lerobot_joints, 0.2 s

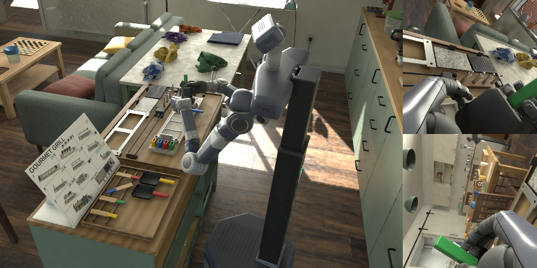R joints 72 23 -57 89 114 -61 34, 516 -190 247, 8 91 40, 97 2 -26, 12, tips 15 34 124, 23 60 125, 6 61 126, -10 43 56, -22 42 50. L joints 16 38 -59 95 39 -49 83, 499 -141 185, -9 -92 -37, -97 0 24, 83, tips 15 3 124, 24 -96 125, 7 -96 125, -10 -41 66, -21 -39 59. Torso joints 608. Base. Camera -255 1375 1154, 32 -75 -58, -91 -41 3
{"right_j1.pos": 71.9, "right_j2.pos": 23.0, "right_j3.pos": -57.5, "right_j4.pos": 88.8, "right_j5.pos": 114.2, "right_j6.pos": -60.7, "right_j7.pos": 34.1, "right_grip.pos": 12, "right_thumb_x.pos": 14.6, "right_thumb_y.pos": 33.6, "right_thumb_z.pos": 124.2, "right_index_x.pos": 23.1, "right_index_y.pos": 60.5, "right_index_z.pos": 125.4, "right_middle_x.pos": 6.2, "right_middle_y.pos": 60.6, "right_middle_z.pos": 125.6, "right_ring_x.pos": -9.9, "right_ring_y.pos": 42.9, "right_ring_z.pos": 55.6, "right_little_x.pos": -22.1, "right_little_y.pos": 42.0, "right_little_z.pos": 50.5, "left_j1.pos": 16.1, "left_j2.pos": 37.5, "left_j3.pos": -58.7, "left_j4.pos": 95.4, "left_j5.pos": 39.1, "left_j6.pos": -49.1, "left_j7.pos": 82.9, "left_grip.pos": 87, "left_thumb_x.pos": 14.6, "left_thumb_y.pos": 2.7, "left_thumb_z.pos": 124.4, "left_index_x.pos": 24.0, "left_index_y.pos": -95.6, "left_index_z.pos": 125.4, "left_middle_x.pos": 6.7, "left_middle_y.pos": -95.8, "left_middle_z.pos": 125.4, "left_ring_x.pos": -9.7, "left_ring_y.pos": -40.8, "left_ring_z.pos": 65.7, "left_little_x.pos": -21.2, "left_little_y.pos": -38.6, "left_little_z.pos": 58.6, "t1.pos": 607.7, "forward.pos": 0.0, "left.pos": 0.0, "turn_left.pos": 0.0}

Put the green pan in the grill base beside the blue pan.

{"right_j1.pos": 72.0, "right_j2.pos": 22.9, "right_j3.pos": -57.5, "right_j4.pos": 88.8, "right_j5.pos": 114.1, "right_j6.pos": -60.6, "right_j7.pos": 34.1, "right_grip.pos": 0, "right_thumb_x.pos": 18.5, "right_thumb_y.pos": 62.9, "right_thumb_z.pos": 111.3, "right_index_x.pos": 21.4, "right_index_y.pos": 45.5, "right_index_z.pos": 119.7, "right_middle_x.pos": 5.5, "right_middle_y.pos": 45.3, "right_middle_z.pos": 118.6, "right_ring_x.pos": -10.0, "right_ring_y.pos": 43.1, "right_ring_z.pos": 55.5, "right_little_x.pos": -21.4, "right_little_y.pos": 41.2, "right_little_z.pos": 50.9, "left_j1.pos": 20.6, "left_j2.pos": 37.9, "left_j3.pos": -58.9, "left_j4.pos": 98.0, "left_j5.pos": 42.8, "left_j6.pos": -51.6, "left_j7.pos": 79.8, "left_grip.pos": 87, "left_thumb_x.pos": 14.7, "left_thumb_y.pos": 3.1, "left_thumb_z.pos": 124.4, "left_index_x.pos": 24.0, "left_index_y.pos": -95.8, "left_index_z.pos": 125.4, "left_middle_x.pos": 6.6, "left_middle_y.pos": -95.8, "left_middle_z.pos": 125.4, "left_ring_x.pos": -9.7, "left_ring_y.pos": -39.8, "left_ring_z.pos": 65.7, "left_little_x.pos": -21.1, "left_little_y.pos": -39.2, "left_little_z.pos": 58.9, "t1.pos": 608.1, "forward.pos": -0.2, "left.pos": 0.0, "turn_left.pos": 0.0}
